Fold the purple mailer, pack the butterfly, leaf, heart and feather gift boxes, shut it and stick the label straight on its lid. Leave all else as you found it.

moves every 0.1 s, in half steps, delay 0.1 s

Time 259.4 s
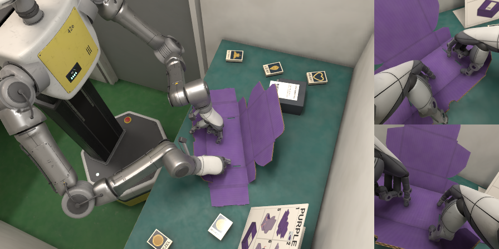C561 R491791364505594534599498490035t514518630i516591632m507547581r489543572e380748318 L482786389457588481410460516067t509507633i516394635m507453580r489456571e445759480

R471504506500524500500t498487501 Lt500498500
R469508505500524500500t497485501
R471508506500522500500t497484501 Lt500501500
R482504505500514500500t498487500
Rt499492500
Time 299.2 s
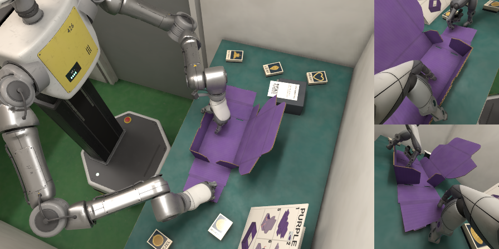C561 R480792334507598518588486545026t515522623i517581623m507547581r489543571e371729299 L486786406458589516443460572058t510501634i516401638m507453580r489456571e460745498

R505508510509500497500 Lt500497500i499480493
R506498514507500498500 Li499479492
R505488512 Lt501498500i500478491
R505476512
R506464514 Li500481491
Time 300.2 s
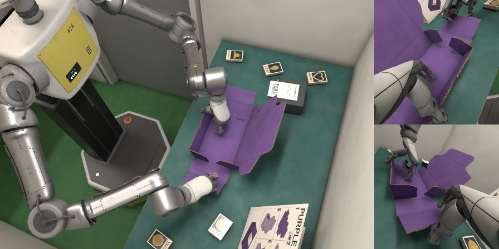C561 R482781340509597523588482544029t514519623i517581623m507547581r489543571e372726298 L486787406457589516443459572062t510504634i516398632m507453580r489456571e460745497

Li500480497
Rt500502499 Lt501495501i500479497
Li500478495
R503498503
R507480517 L499522504505508506500i500477493
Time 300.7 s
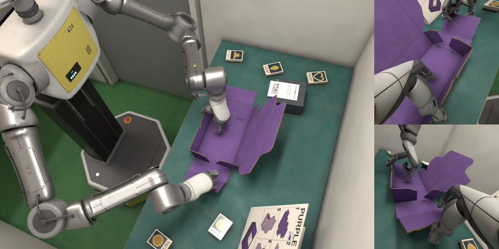C561 R482779341508597523588482545027t515521622i517581623m507547581r489543571e372726298 L486786406458589516443460572060t510502634i516399636m507453580r489456571e460745498

R513462531t500499500i500502501 L503522505506514506500i500476493
R516460528504506493500t500498501 L505522506506518506500
R516470516513512485500t500498500i500501500 L504522508505518506500t500498500i501475492
R517478507518514483500t499496504i500504503 L504522508505518506500i502475491
R516480503519516481500t500498502i500502501 L503522505507518504500i502475491
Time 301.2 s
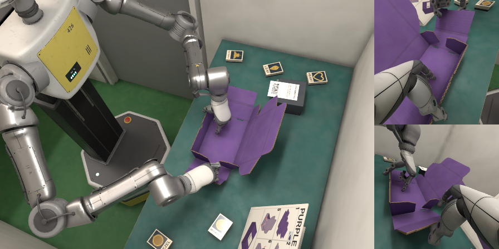C561 R486771346516595528588473538031t514518623i517583624m507547581r489543571e371729299 L487786407460589521452460578060t510501634i515397637m507453580r489456571e462742497

R516482501519520485500t499495505i500504504 L503524505506514506500
R517484499520522490500i500501501 Lt500500499
R520488498522526496500t499496504i500504505 L496524507506502506500t500501500i501485493
R519490493524528503500i500500501 Li501489495
R519490491525530508500t500498500i500503503 Lt500501500i501492495
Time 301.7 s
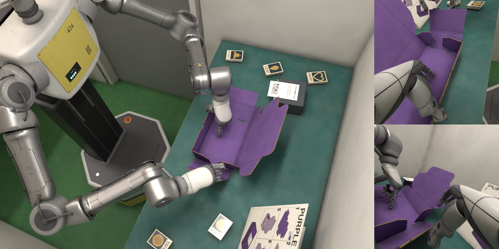C561 R491766346531586540591460514043t512509629i516589629m507547581r489543571e367739305 L488786407462590522457462582067t510502634i516384633m507453580r489456571e463742497

R519492491525532508500t500498500i500500501 Li501495497
R519498491526530512500t499495501i500504504 Li501497498
R518502489526526519500t500497501i500501501 L496522505i500499500
R519504487527524521500t499497501i500503503 Li500501502
R521506488529522522500t500500499i500501500 Li500502502
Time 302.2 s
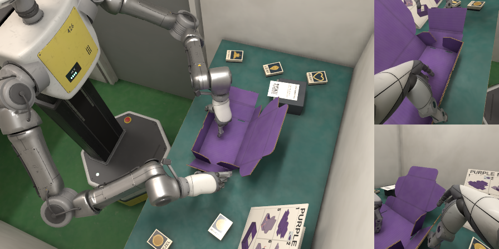C561 R496764343533579552594473481050t511503630i516591632m507547581r489543571e369747312 L489786407462590522457462582068t510504633i517385631m507453580r489456571e463742497

R520508490526520523500t500499502i500504503 Li500504503
R522512490521518526500t501503500i500500501 Lt500498501i500505502
R523518493521514527500t500501502i500503502 Lt500497501i500506502
R523522495519508527500t500502501i500499500 Lt501496501i500507502
R522520503514500523500t500499501i500503500 Lt501494501i500509502
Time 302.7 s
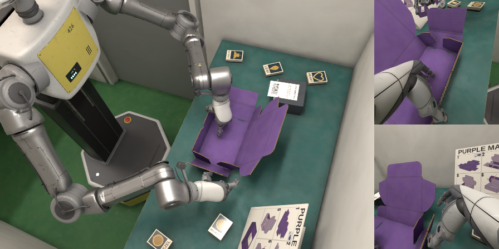C561 R500767341526573563593498464052t511503631i516594635m507547581r489543571e376747315 L489786407463590522457462582069t510505633i516387634m507453580r489456571e463742497

R521514513510492520500t499497500i500505500 Li500510502
R519506527507484513500t499493500i500509500 Li500511502
R515498538501478504500t498491500i500510500 Li500513503
R501490542497486497500t499493501i500507500 Lt501494501i500514503
R485486541496496492500t499498501 Li500515503
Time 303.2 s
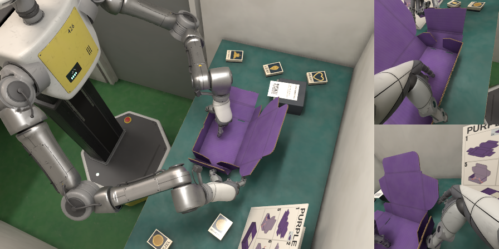C561 R505770347508570571596515475066t510495632i516606635m507547581r489543571e387741316 L489786406462590522457462582067t510504633i517388634m507453580r489456571e463742497

R467484538496508486500t500501501 Li500516503
R456484534495516484500t500503501e437544506 Lt501493502i500517504
R452486531495520484500e437548514 Li500518504
R458488529496520486500t500502500 Li500517503
R473494527497524489500t500501500 Lt501492501i499516502
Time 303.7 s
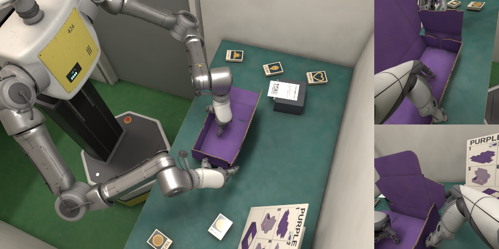C561 R496766355524571566593502464065t510496634i516608635m507547581r489543571e373752319 L489786407462590522457462582064t510504634i517394636m507453580r489456571e463742497

R490498526497530491500
R500502525495534490500m500500499 Li499510501
R504504526493536487500i501499501 Lt501494501i500508501
R505508525493536483500 Li500506500
R507512523490534480500t500500501i501498501 Li500505500
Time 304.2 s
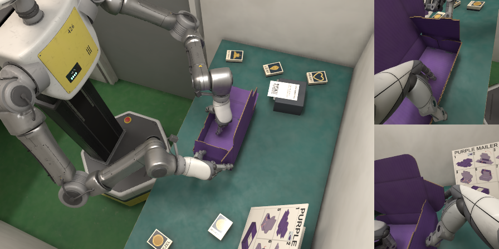C561 R494766359548570553579492439067t510496633i516610635m507547580r489543571e367767339 L489786407462590523458461582058t510501634i516401637m507453580r489456571e463742496

R508516521486530477500e487546603 Lt501496501i500503500
R510518520484528476500i500496501m499500501e483532581 Li500502501
R509516518489518482500t500506501e488518551 Li500501501
Rt501513502i500491502m500500498r500500498 Lt500497501i500500501
Rt500518502i500486503m500500496r500500497 Li500499500
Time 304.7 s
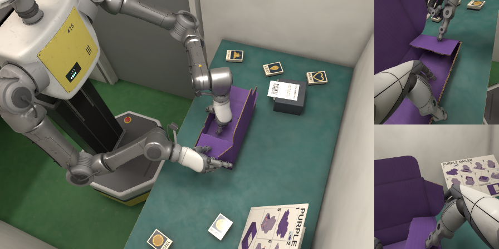C561 R496768362569564534561474425066t509495634i516607636m506547580r489543571e364774354 L489786407462590523457461582058t510501634i516400636m507453580r489456571e463742496

Rt500512501i500489502r500500497 Li500498499
Rt499505500i500496501m500500497r500500497 Lt500497500i500497499
Rt498498499i500502499m500500497r500500497 Li500496499
Rt498496499i500506499m500500497r500500497 Lt500498500i500495499
Rt498494499i500506499m500500497r500500497 L491492508i500494499
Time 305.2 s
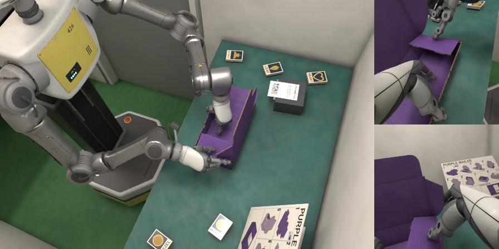C561 R496768362569563534561473425047t512509636i516596638m507547575r489544567e364774355 L489786407462590523457461582059t510501634i516400636m507453580r489456571e463742496

Rt498493499i500507499m500501497r500501498 L489448509t500498500i500495499
Ri500505499m500501499 L496424501501494503500t500499500
Rt499494499i500504499m500500502r500501501 L500436492492484500500t500502499i500501500
Rt499494499m500499503r500500503 L504464487486476498500t500501500i500502501
Rt499494499m500499504 L510480482482472497500t500496500i500507501m500500499r500500499
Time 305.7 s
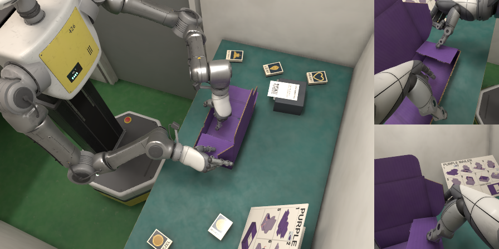C561 R497769362569563534561474425054t511505635i516603637m507548572r489545564e364774356 L488775407460589520454461580060t510500634i516395635m507453580r489456571e465739498

Ri500502499r500499503 L513490479480470496500t500498500i500503500m500500499r501500500
Ri500503499m500500503 L511494478479468493500t500497500i500503500m501500500
Rt499495499r500500502 L510496480479466493500m500500501r500500501
Rm500500502 L510494480479466493500t500491501i500508501m500500499r500500499
L510494480478468495500t500499500i500500499m499500500r499500500
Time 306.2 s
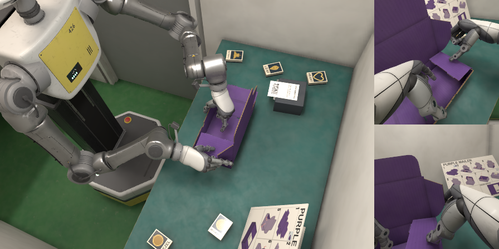C561 R497768362569563534561474425056t511503634i516603637m507547577r489544568e364774356 L492772400463592489428479567055t511498634i516400636m507453580r489456571e457748500

Rr500500501 L509496478478468495500t500497500i500502500e469532499
L510496480479468493500i500501499m500500501r500500501
Rm500500501 L508496480479468493500t500498499i500504498
L507496477479468493500t501497498i500504498
L506496475481468494500t501497497i500503497
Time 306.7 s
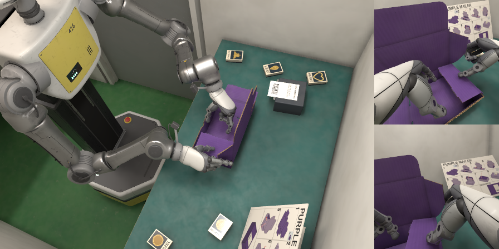C561 R497768362569563534561474425056t511503634i516604637m507546578r489544569e364774356 L496771393474589462411494545047t511493634i516406634m507453580r489456572e448757498

L497498457485474495500t500496500i500504499r500500499
L483500434490484497500t500490501i501510499m500500497r500500497
L477508434494492498500t500499500i500501500m500500499r500501500
R498502499 L481518452t500495498i500504499m500500499r500500499
L487528475t500492497i500506499m500500497r500500497
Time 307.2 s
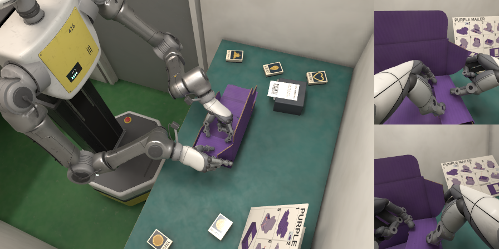C561 R497769362569563534561474425058t510501634i516604637m507546579r489544569e364774356 L494771379484585449405500530036t513486633i517413633m507453579r489457570e440763485

L492534487t500491498i501509499r500500497
R500492492t499496500i500504499m500501502r500499502 L495528494t499506499i500493500m500500502r500500502
R502478473i500505498 L499514497t498511499
R495476450i500505498 L498506499t498512499
R478488430497498501500t500501500i500505498 Lt499510500
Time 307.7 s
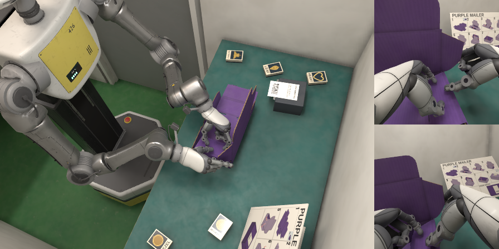C561 R497767360570564534561473425064t510496634i516605636m507547580r489543571e364774353 L493777376484585449405500530036t513485630i517412632m507453579r489457570e438764484

R470500440496494507500t500503500i500502499
R474504469495488515500i500501499
R482508497493482521500t501504500i500501499e504462421
R487512508490478524500t501504500
R488512513490478526500t501505500i500500498 Lt500501500
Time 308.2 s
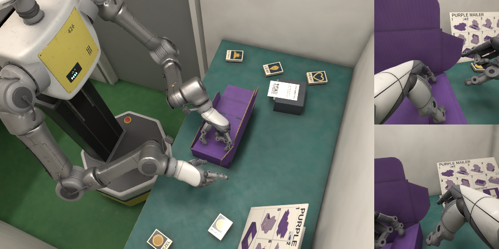C561 R491767349560571537569477431060t510499634i516602637m507547580r489543571e361768336 L492777376484585449405500530045t512492630i516409632m507453580r489457571e438764484

R487512515492478527500t501505500i500497498
R486512517492476527500t501505500i500508498 Lt500500501
R486512517490476526500t500506500i500501500 Lt500499501
R489514515490478526500t501517500i501487501m500500497r500501498 Lt500499501
R491520516492480525500t500502499i500495500m500499500r500501500 Lt500498500
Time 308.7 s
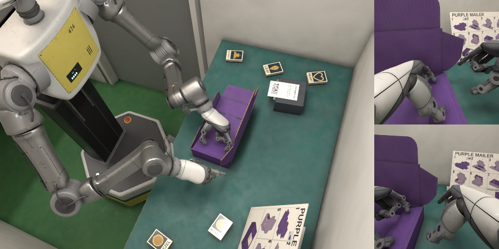C561 R487773353531587539587491451052t512508634i516604636m507548580r489543571e368754319 L492777376484585449405500530045t512492631i516409632m507453580r489457571e438764484

R495532522495486517500t500500497i500498499
R502544526498494508500i500500498r500500501 Lt501498500
R507540530t500500498i500494497
R509520530t501515497i501486500m500500498r500500498 Lt501498500
R509506526t500500499i500499499m500501500r500499500 L501504504
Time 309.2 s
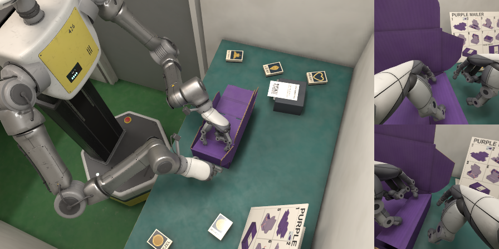C561 R486781358518591538591499459043t512511631i517594635m507546580r489544571e371754321 L492777376484585449405500530043t512490631i516409632m507453580r489457571e438764484

R507500519t500502500i500497500 L503512509
R503498511t499506500i500490498m500500498r500500498 L503522509t500499499
R501500509t499496500i499502498m500500501r500500501 L501528504
R501504504t499500500i500501500m500499500r500501500 L496532499
R499508502t499503499i500498500m500500498r500501498 L494532492
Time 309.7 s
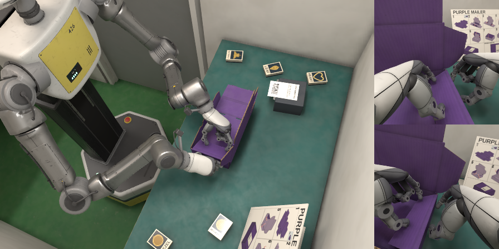C561 R488783363518591538591499458029t514519630i517583633m507547579r489543570e373756324 L493781377484585449405500530041t513488630i516409632m507453580r489457571e437765485

R497508501t499495500i500503499m500500501r500500501 L494524492
Rm500500501 L495512496t500501501
Rt499493501i500506500
Rt500503500i500497500m500500499r500500499 Lt500502501
Rt500506500i500494500m500500496r500500497
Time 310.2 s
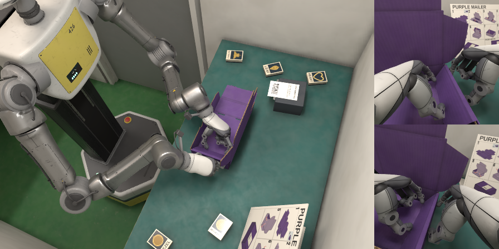C561 R488784363518591538591499458040t513512631i516590633m507547580r489543572e373756324 L492786376484585449405500530041t513488630i516409632m507453580r489457571e435766485

Rt500505499i500496499
R499500502t500503499m500500496r500500497 L498502499
R499508502t499501500m500500497r500500497 L494510492t500503500e502498494
R499516502i500501500m500500497r500500497 L492518485e501498490
R499522502t499499500m500501498r500501498 L493518483e502498488
